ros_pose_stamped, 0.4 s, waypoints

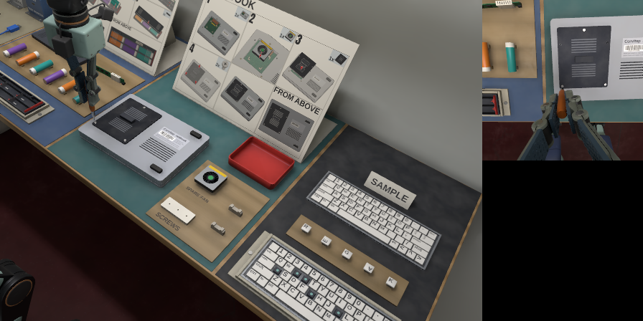R 455 83 117, -1 -1 -100, 27 -96 0, 11. Base. Camera 21 -596 739, 59 35 -73, 59 -80 9
pose: {position: {x: 0.4552, y: 0.0831, z: 0.1167}, orientation: {x: 0.991, y: 0.137, z: -0.003, w: 0.003}}
gripper: {position: 0.0113}
base: {forward: 0.0000, left: 0.0000, turn_left: 0.000}

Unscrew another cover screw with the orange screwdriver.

pose: {position: {x: 0.4564, y: 0.0857, z: 0.1158}, orientation: {x: 0.942, y: -0.335, z: -0.002, w: 0.006}}
gripper: {position: 0.0060}
base: {forward: -0.0002, left: 0.0001, turn_left: 0.000}
